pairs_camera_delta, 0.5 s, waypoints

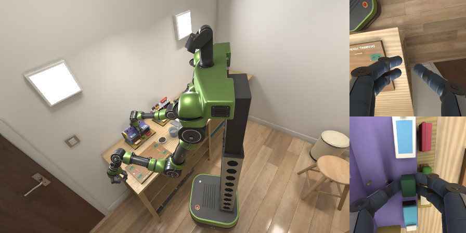R -350 141 1553, 20 75 63, 74 31 -60, 20, tips 0 -18 144, 12 19 146, -12 18 146. L -365 438 1102, 16 74 65, -82 47 -33, 19, tips 0 19 145, 12 -17 147, -12 -17 147. Base. Camera 2005, -16 -74 -65

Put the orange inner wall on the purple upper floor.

R: position x=-8 y=-30 z=-40 rotation rx=+0.1 ry=+0.4 rz=+0.3 grip=+16 thumb thumb_x=+0 thumb_y=-10 thumb_z=+1 index index_x=+0 index_y=+7 index_z=+1 middle middle_x=+0 middle_y=+7 middle_z=+1 | L: position x=+1 y=-1 z=+0 grip=-1 thumb thumb_x=+0 thumb_y=+0 thumb_z=+0 index index_x=+0 index_y=+0 index_z=+0 middle middle_x=+0 middle_y=+0 middle_z=+0 | base forward=+0 left=+0 turn_left=+0.0
